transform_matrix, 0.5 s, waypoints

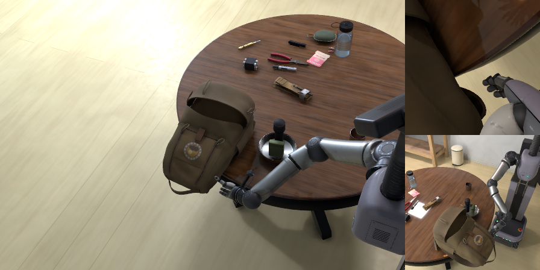R 650 -87 797, 99 -12 8, 3 -35 -94, 81, tips 13 -31 89, 18 110 90, 4 111 91, -11 111 88. Camera 96 790 2268, 37 -55 -75, -89 -45 -11
matrix: -0.142 0.033 0.989 0.650 -0.929 -0.350 -0.121 -0.087 0.343 -0.936 0.081 0.797; gripper: 0.081; thumb: 0.013 -0.031 0.089; index: 0.018 0.110 0.090; middle: 0.004 0.111 0.091; ring: -0.011 0.111 0.088

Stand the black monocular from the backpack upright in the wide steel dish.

matrix: -0.148 0.027 0.989 0.662 -0.946 -0.294 -0.134 -0.089 0.287 -0.955 0.069 0.800; middle: 0.003 0.111 0.091
